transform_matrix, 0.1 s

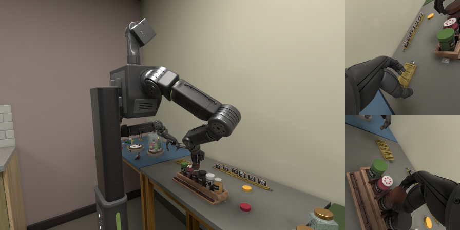R 339 -119 940, 2 0 -100, 87 50 2, 38, tips 12 11 104, 20 62 105, 6 62 105, -9 36 47, -18 35 43. L 373 167 957, 0 0 -100, -87 50 0, 45, tips 13 -10 105, 20 -68 105, 6 -68 106, -9 -34 55, -18 -33 50. Base. Camera -328 -899 1341, 55 83 -11, 83 -56 -3
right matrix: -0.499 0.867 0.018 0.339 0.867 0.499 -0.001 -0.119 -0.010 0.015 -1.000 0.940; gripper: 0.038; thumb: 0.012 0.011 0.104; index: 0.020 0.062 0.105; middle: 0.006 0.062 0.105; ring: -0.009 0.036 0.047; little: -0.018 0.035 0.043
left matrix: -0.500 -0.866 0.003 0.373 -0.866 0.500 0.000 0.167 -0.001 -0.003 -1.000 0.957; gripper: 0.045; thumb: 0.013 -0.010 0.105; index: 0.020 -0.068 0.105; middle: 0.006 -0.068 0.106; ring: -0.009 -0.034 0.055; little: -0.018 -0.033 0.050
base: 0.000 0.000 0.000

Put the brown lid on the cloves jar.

right matrix: -0.499 0.867 0.018 0.339 0.867 0.499 -0.002 -0.119 -0.011 0.015 -1.000 0.933; gripper: 0.023; thumb: 0.014 0.036 0.099; index: 0.019 0.049 0.102; middle: 0.005 0.050 0.101
left matrix: -0.500 -0.866 0.003 0.373 -0.866 0.500 -0.001 0.167 -0.001 -0.003 -1.000 0.957; index: 0.020 -0.067 0.105; ring: -0.009 -0.034 0.056; little: -0.018 -0.032 0.050
